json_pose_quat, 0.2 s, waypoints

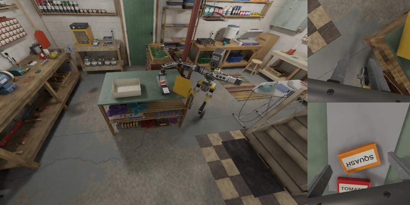R 450 -610 924, 0 0 -100, -91 41 0, 110. L 382 39 1003, 26 0 -97, -1 -100 0, 36. Base. Camera 1769 155 1925, -57 -40 -72, -60 80 3
{"right": {"position": [0.450, -0.610, 0.924], "rotation": [0.002, -0.543, 0.839, -0.002], "gripper": 0.110}, "left": {"position": [0.382, 0.039, 1.003], "rotation": [0.001, -0.991, 0.003, -0.131], "gripper": 0.036}, "base": [0.000, 0.000, 0.000]}

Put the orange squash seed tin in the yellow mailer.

{"right": {"position": [0.449, -0.607, 0.905], "rotation": [0.002, -0.566, 0.824, -0.002]}, "left": {"position": [0.383, 0.039, 1.003]}}
